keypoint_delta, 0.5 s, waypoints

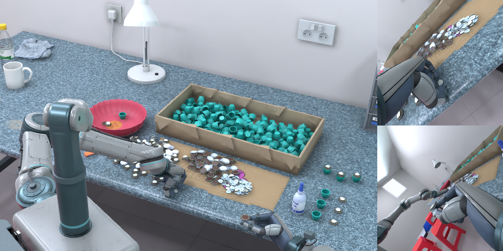R 175 1050 1172, -100 -7 3, 4 -6 100, 0, tips 21 39 122, 21 54 121, 6 30 92, -9 26 81, -17 28 72. L -20 1190 1467, 1 100 0, -53 0 -84, 8, tips 18 -29 104, 18 -67 104, 6 -36 87, -9 -32 78, -18 -32 70. Camera 1186, 1 53 84, 100 -2 0

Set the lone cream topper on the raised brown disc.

R500500501500500501500500501t500500500i500500500m500499499r500500499l501500500 L500502500503500506495500492t500496500i501507500m500500500r499501500l500500500
